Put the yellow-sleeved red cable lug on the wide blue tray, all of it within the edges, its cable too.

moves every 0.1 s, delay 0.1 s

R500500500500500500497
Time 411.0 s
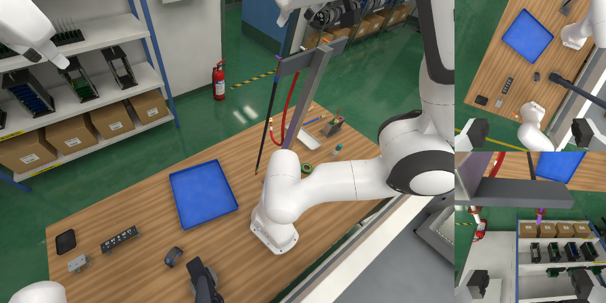C552 R538543377469591527423492437080e606589321 L425544332526595516586485452080e373565240

R501500501498499498500
R501500502496498496495
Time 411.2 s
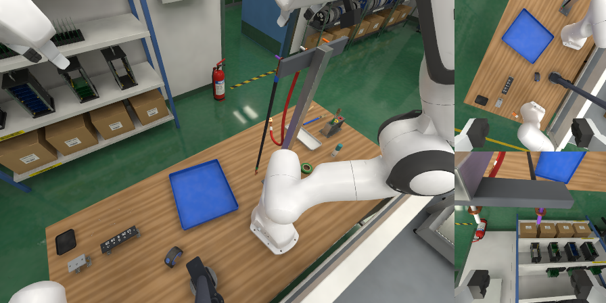C552 R538543377469591526423492437077e606589321 L425544332526595516586485452080e373565240

R501501503492497492500
R503501503489497489496
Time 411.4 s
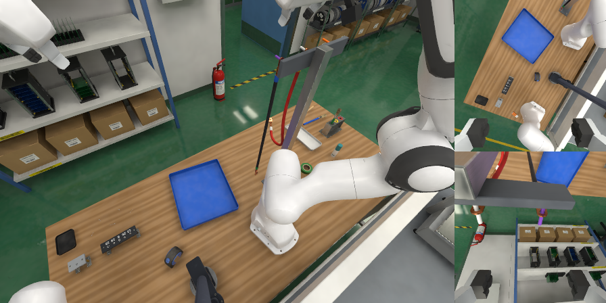C552 R538543378473594522424493436074e604587322 L425544332526595516586485452080e373565240

R502501504487496488500
R503500503487496487497
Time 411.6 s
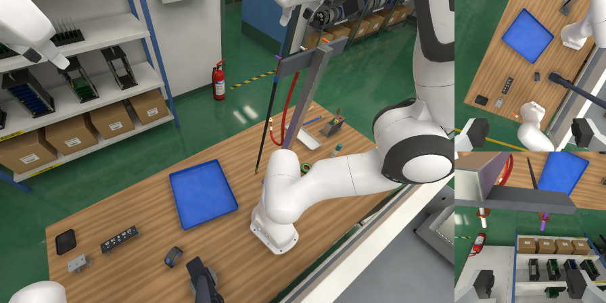C552 R539543379480597513425494434070e600583324 L425544332526595516586485452080e373565240

R501500503487497486500
R500500502487497486497
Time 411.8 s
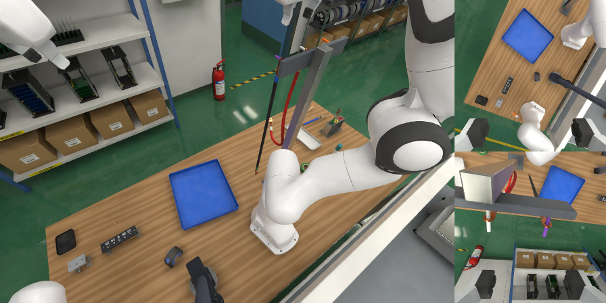C552 R540543379490599503426494432067e595578327 L425544332526595516586485452080e373565240

R500501503487498485500
R500501503487499485497
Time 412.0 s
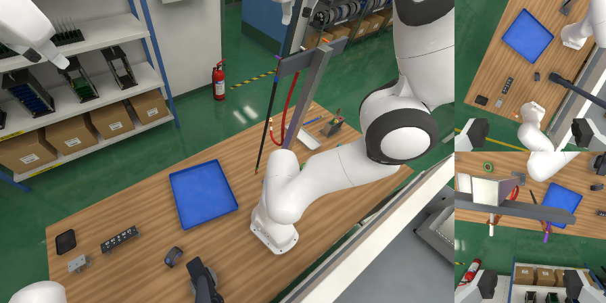C552 R540544380500600493427495431064e588574330 L425544332526595516586485452080e373565240

R498503503487500486500
R498505504487501486496
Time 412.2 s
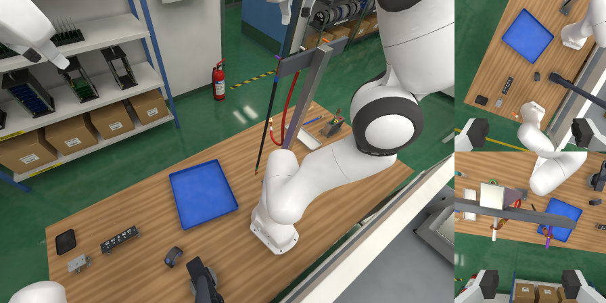C552 R540544381511598484427496431061e582570333 L425544332526595516586485452080e373565240

R498508507487504486500
R499511509487506487497
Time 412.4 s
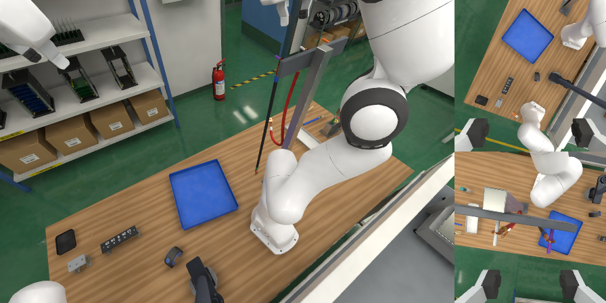C552 R539545382520594474426497433057e576568335 L425544332526595516586485452080e373565240

R500516512488508488500
R501521516489510490497
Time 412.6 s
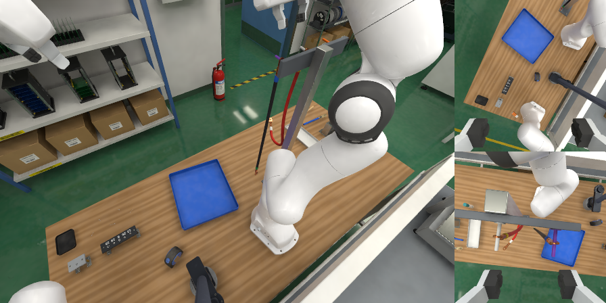C552 R539548384527589464422498437054e571566337 L425544332526595516586485452080e373565239

R503525520490512492500
R504529524490513493496
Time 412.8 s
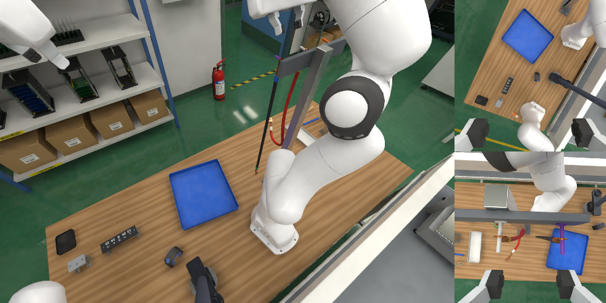C552 R539553388530584454417499444051e569566339 L425544332526595516586485452080e373565239

R505529524492512495500
R506527522494511496497
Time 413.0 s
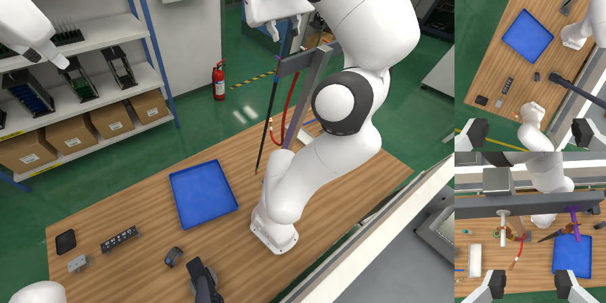C552 R540560393529578444412499453047e567565340 L425544332526595516586485452080e373565239

R506522519496509497500
R503517514497507498500
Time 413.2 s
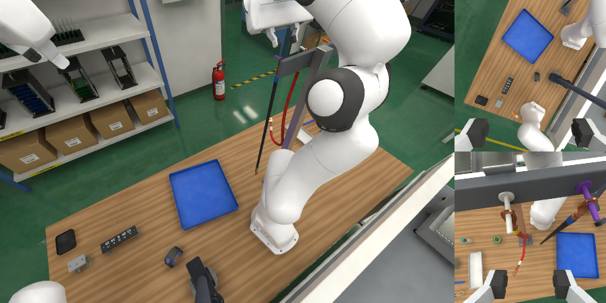C552 R542566398526574439408500460044e565565341 L425544332526595516586485452080e373565239

R502510508
R501503504
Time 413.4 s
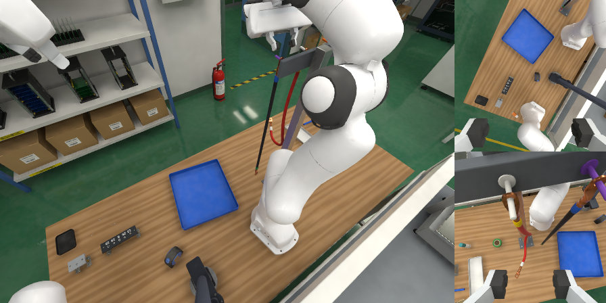C552 R542569401524573436406500465044e564565342 L425544332526595516586485452080e373565239

R500500501501500500500
hold
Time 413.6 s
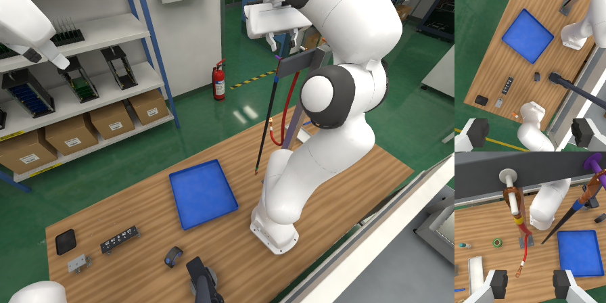C552 R542570401524573436406500465044e564565342 L425544332526595516586485452080e373565239

hold
Re493498496
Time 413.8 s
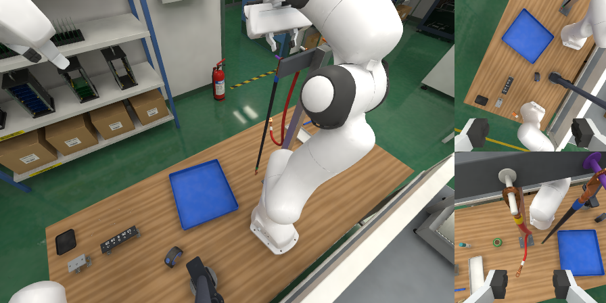C552 R542570401524573436406500465044e564565342 L425544332526595516586485452080e373565239

Re487496493
Re486496493
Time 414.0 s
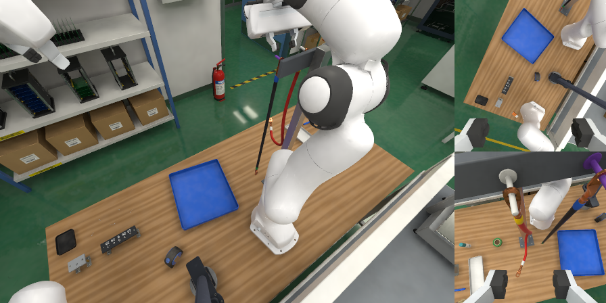C552 R542570401524573436406500465044e563565341 L425544332526595516586485452080e373565240

Re488497494
Re488498495
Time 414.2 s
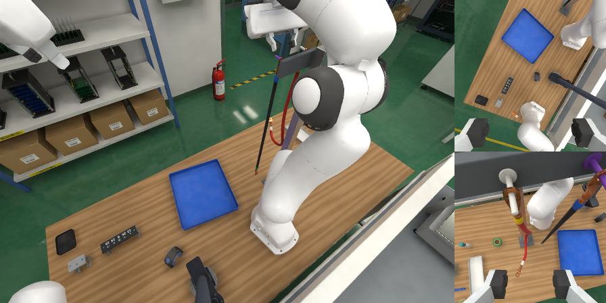C552 R542570401524573436406500465044e560564340 L425544332526595516586485452080e373565240

Re489498496
Re490498497
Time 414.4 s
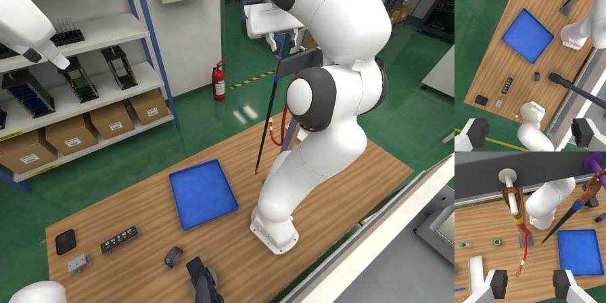C552 R542570401524573436406500465044e557563339 L425544332526595516586485452080e373565240

hold
hold
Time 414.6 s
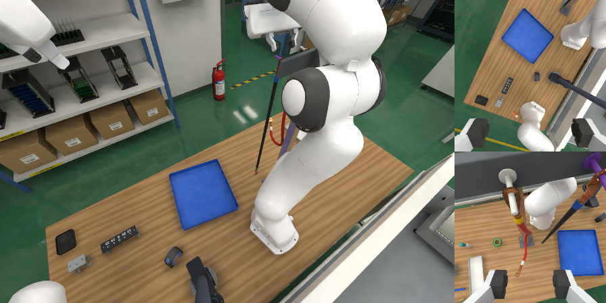C552 R542570401524573436406500465044e555563338 L425544332526595516586485452080e373565240

hold
R504500494497497499488
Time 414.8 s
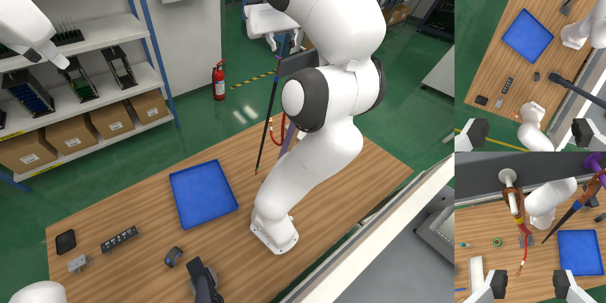C552 R542570401524573436406500465044e554563338 L425544332526595516586485452080e373565240

R509501488494494498486
R512503482492492496500
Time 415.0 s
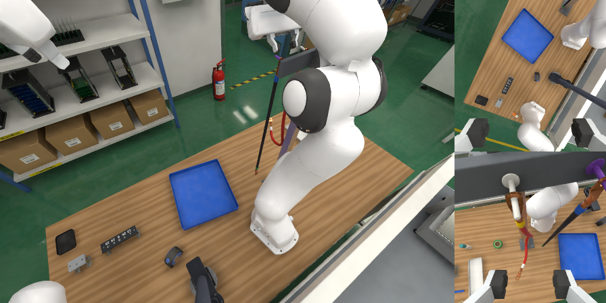C552 R544570399527571435408500462042e555563337 L425544332526595516586485452080e373565239

R514505479491490495500
R514507479492490496500
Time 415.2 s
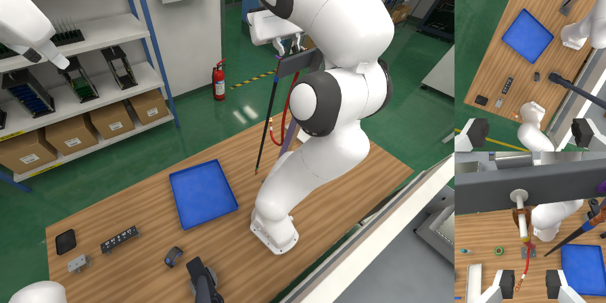C552 R547571395534565432410500456030e558563335 L425544332526595516586485452080e373565239

R513508480493492496500
R511508483496496498500
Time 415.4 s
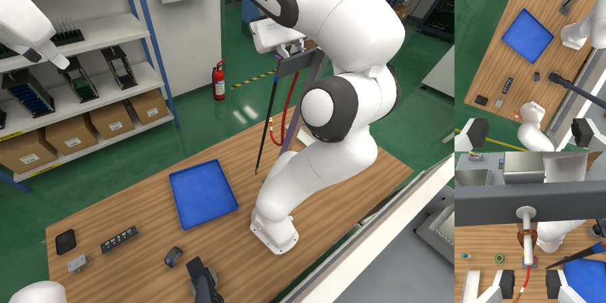C552 R550572390541560431414500449030e562563332 L425544332526595516586485452080e373565239

R508508488
R506506493500500500500
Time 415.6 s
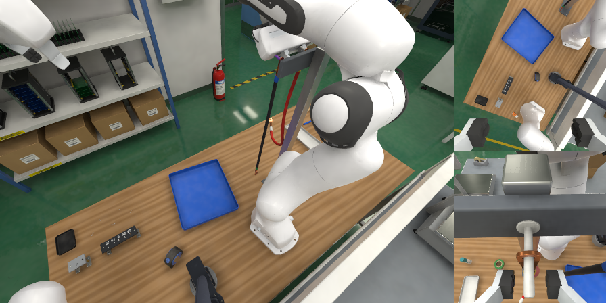C552 R552574387543558431415500447030e566564330 L425544332526595516586485452080e373565239

R503504496
R501502498
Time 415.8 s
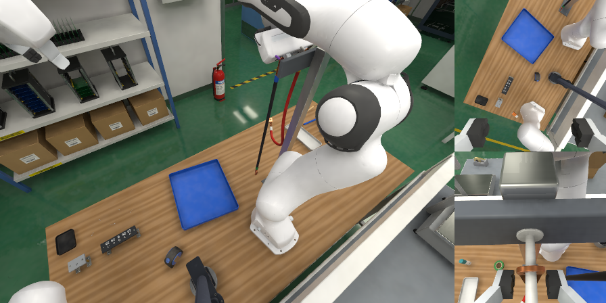C552 R553576386543558431415500447030e568565328 L425544332526595516586485452080e373565239

hold
hold
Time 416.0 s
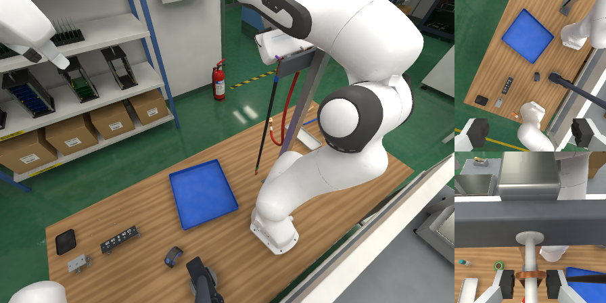C552 R553576385543558431415500447030e569565327 L425544332526595516586485452080e373565239

R500500500500500500470
hold
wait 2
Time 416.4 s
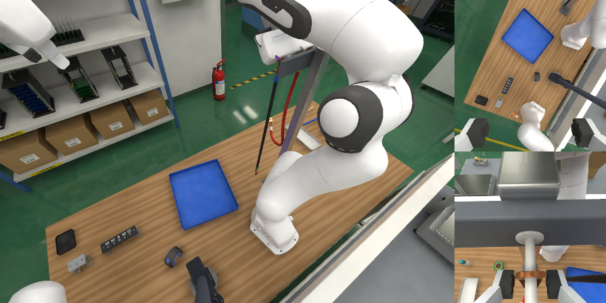C552 R553576385543558431415500447027e569565327 L425544332526595516586485452080e373565239

hold
hold
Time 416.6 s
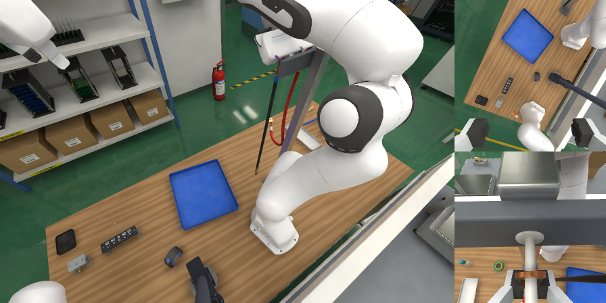C552 R553576385543558431415500447011e569565327 L425544332526595516586485452080e373565239

hold
R498499503
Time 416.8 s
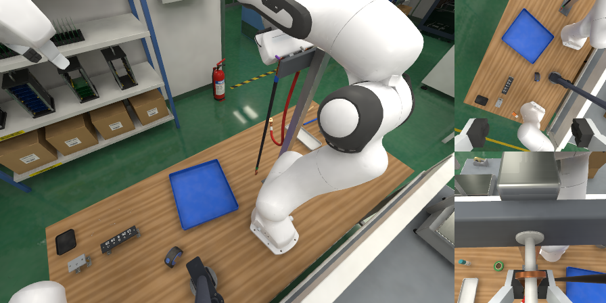C552 R553576385543558431415500447011e569565327 L425544332526595516586485452080e373565239

R496498506
R492497511
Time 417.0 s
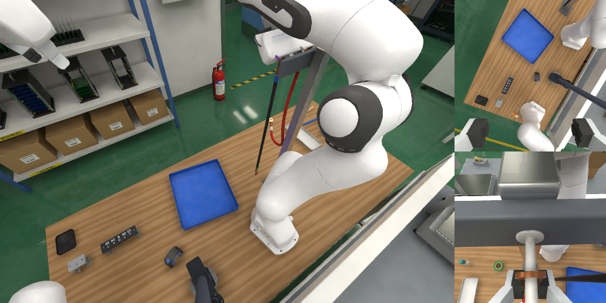C552 R553576386543558431415500447011e569565328 L425544332526595516586485452080e373565239

R490498515501501501500
R488498518503503502500
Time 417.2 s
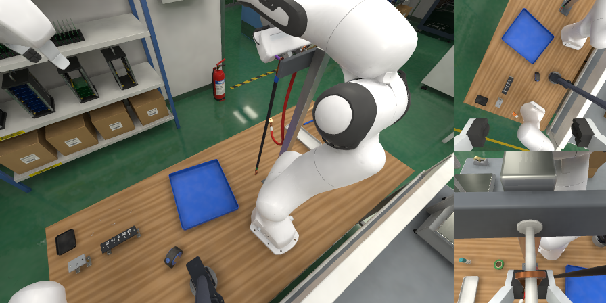C552 R552575388543558431415500447011e566564330 L425544332526595516586485452080e373565240

R488497518505506502500
R490498515505506502500
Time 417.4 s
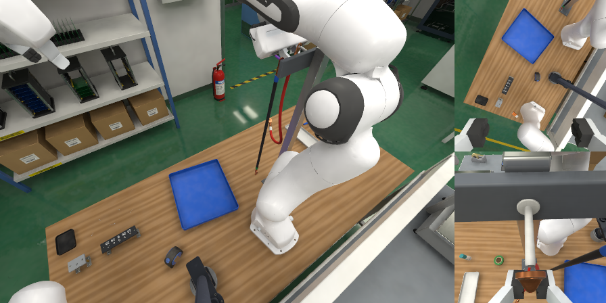C552 R549575392540560431414500449011e563564332 L425544332526595516586485452080e373565239

R494500509504504502500
R497500504
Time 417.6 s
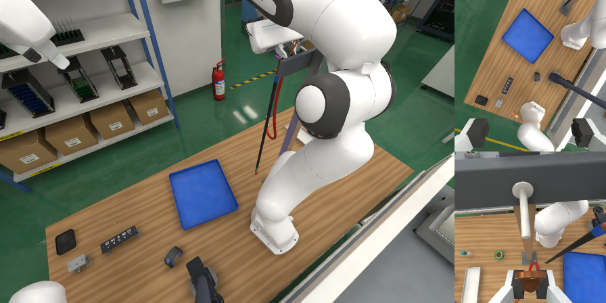C552 R546574396536564432412500453011e559563334 L425544332526595516586485452080e373565239

hold
hold
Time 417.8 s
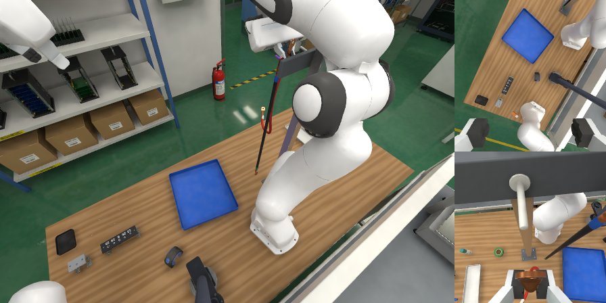C552 R546574397535565432411500455011e559563335 L425544332526595516586485452080e373565239

hold
hold
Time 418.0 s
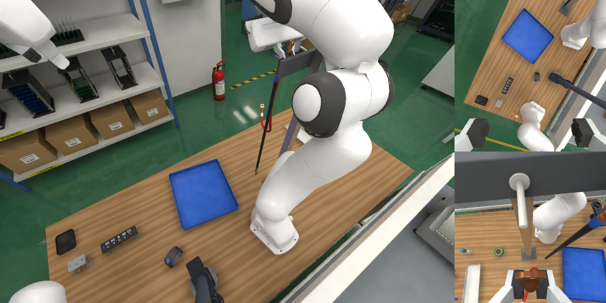C552 R546574397535565432411500455011e559563335 L425544332526595516586485452080e373565239

hold
hold
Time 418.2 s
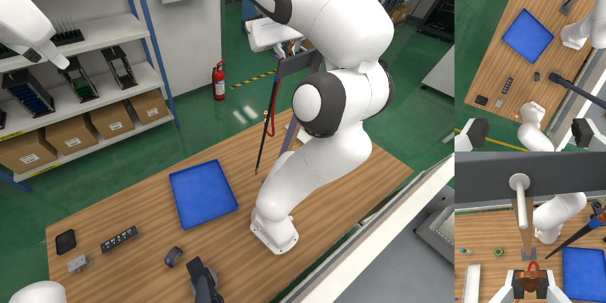C552 R546574397535565432411500455011e559563335 L425544332526595516586485452080e373565239

hold
hold
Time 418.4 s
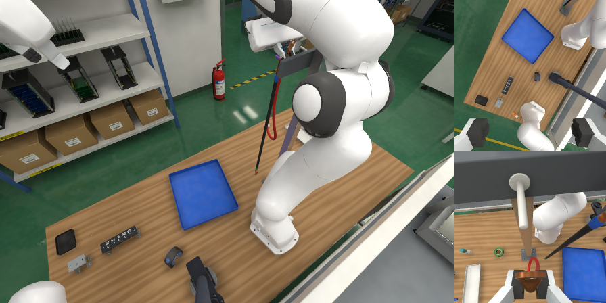C552 R546574397535565432411500455011e559563335 L425544332526595516586485452080e373565239

hold
hold
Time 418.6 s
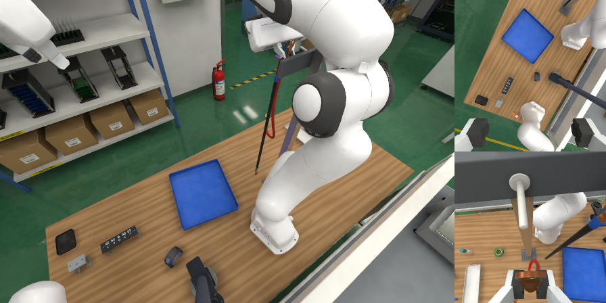C552 R546574397535565432411500455011e559563335 L425544332526595516586485452080e373565239

hold
hold
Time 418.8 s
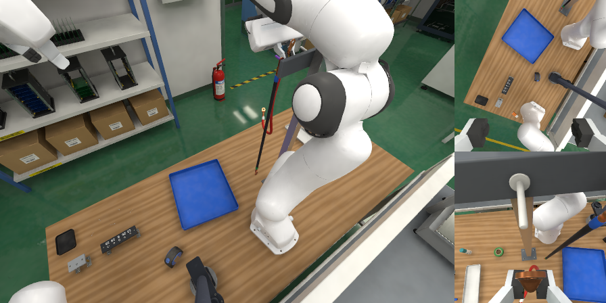C552 R546574397535565432411500455011e559563335 L425544332526595516586485452080e373565239

hold
hold
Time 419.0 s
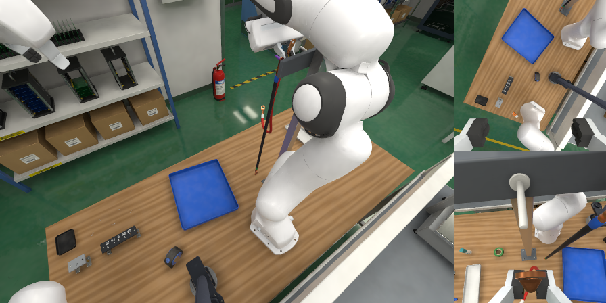C552 R546574397535565432411500455011e559563335 L425544332526595516586485452080e373565239

hold
hold
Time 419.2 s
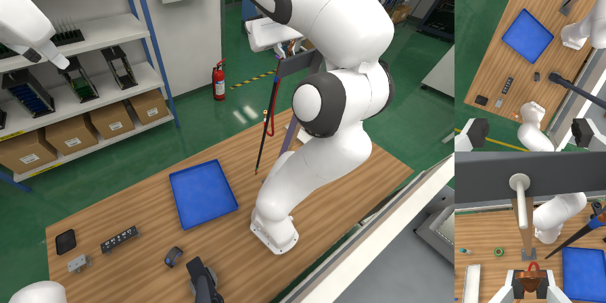C552 R546574397535565432411500455011e559563335 L425544332526595516586485452080e373565239

hold
hold
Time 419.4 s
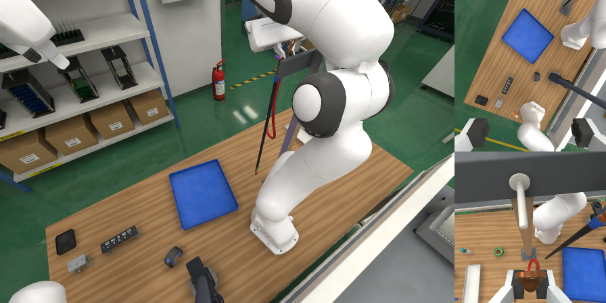C552 R546574397535565432411500455011e559563335 L425544332526595516586485452080e373565239

hold
hold
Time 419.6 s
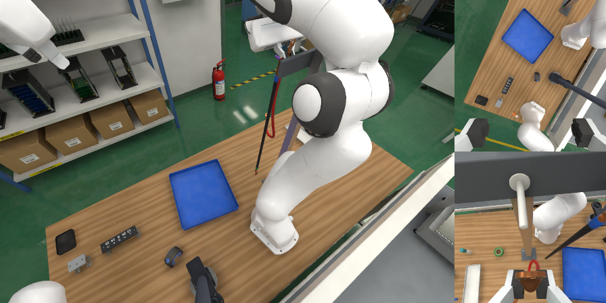C552 R546574397535565432411500455011e559563335 L425544332526595516586485452080e373565239

hold
hold
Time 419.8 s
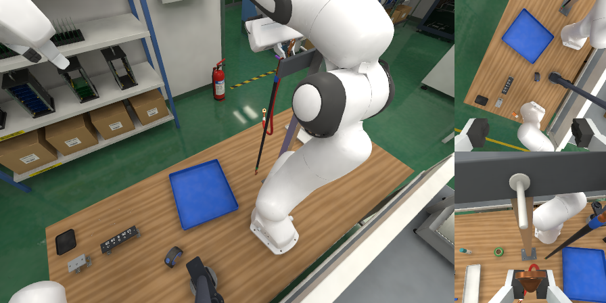C552 R546574397535565432411500455011e559563335 L425544332526595516586485452080e373565239

hold
hold
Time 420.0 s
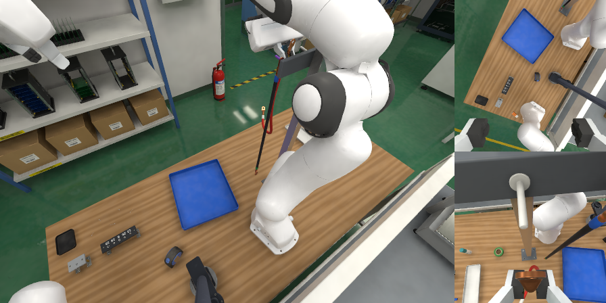C552 R546574397535565432411500455011e559563335 L425544332526595516586485452080e373565239

hold
hold
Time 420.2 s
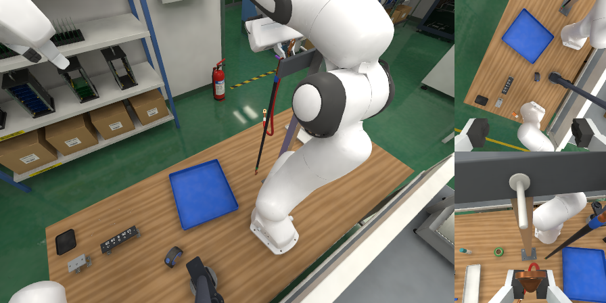C552 R546574397535565432411500455011e559563335 L425544332526595516586485452080e373565239

hold
hold
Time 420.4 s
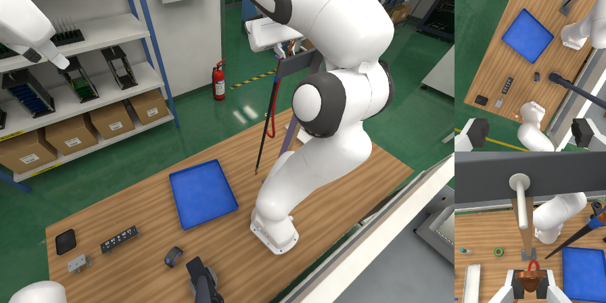C552 R546574397535565432411500455011e559563335 L425544332526595516586485452080e373565239

hold
hold
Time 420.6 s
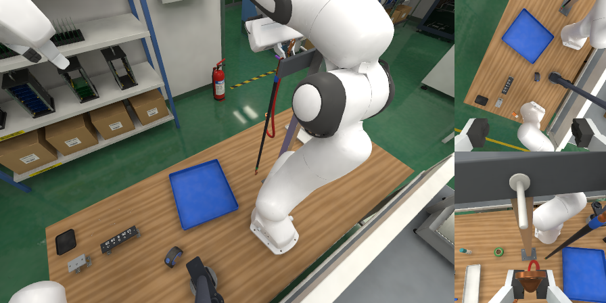C552 R546574397535565432411500455011e559563335 L425544332526595516586485452080e373565239

hold
hold
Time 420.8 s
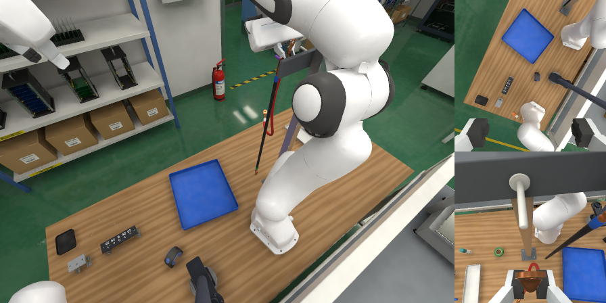C552 R546574397535565432411500455011e559563335 L425544332526595516586485452080e373565239

hold
hold
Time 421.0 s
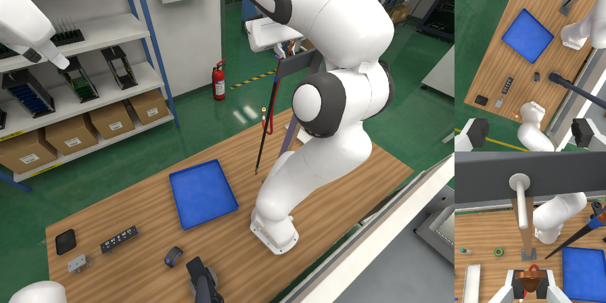C552 R546574397535565432411500455011e559563335 L425544332526595516586485452080e373565239

hold
hold
